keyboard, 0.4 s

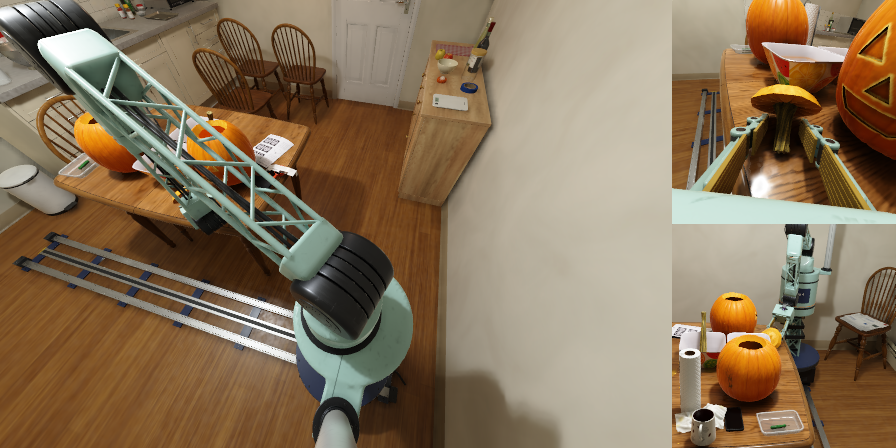R -643 771 662, -64 45 62, 70 0 71, 62. Base. Camera 808, 0 82 57, 100 0 0

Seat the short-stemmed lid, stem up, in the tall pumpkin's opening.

> x40
